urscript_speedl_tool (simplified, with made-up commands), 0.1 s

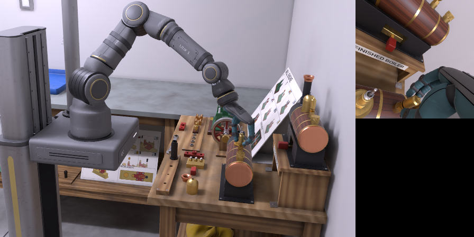R 209 471 1121, -1 100 1, 76 2 -65, 18, tips 12 24 104, 20 54 105, 5 55 105. Base. Camera 636, 1 34 94, 100 -4 0

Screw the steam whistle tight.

speedl(in_tool([-0.004, -0.004, 0.004, -0.03, 0.02, -1.50]), a=5)
rq_move(196)
set_thumb([0.000, 0.000, 0.000])
set_index([0.000, 0.000, 0.000])
set_middle([0.000, 0.000, 0.000])
set_base([0.000, 0.000, 0.00])
